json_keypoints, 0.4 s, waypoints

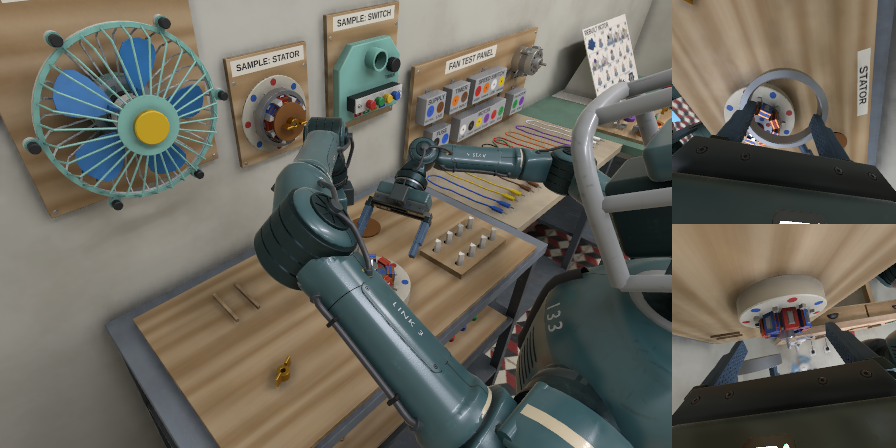R 484 -64 95, -25 78 -57, -95 -31 1, 110. L 534 43 135, 0 0 -100, 87 -50 0, 76. Base. Camera 39 463 642, 60 -54 -59, -67 -74 -1
{"right": {"points": [514.3, -157.8, 163.3, 545.6, -44.2, 94.4, 421.9, -84.0, 95.3]}, "left": {"points": [533.5, 43.4, 255.5, 575.0, 19.4, 135.5, 492.0, 67.3, 135.5]}, "base": [0.0, 0.0, 0.000]}

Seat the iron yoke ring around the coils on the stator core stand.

{"right": {"points": [514.1, -157.6, 163.6, 545.5, -44.2, 94.3, 421.7, -83.9, 95.3]}, "left": {"points": [471.9, 4.7, 252.0, 513.5, -19.9, 131.8, 428.7, 29.2, 132.3]}}
